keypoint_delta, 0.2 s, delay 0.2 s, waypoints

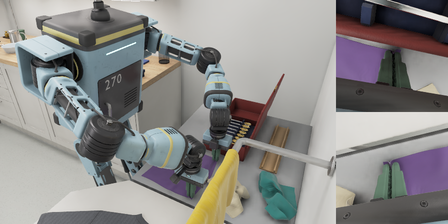R 66 735 661, 1 100 -1, -86 1 52, 2. L 189 736 857, 0 100 1, 85 0 -52, 2. Base. Camera 750, -1 50 86, 100 2 0

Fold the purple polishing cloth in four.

R496491502495500503503500498 L497491502495500504503499500 B500500500
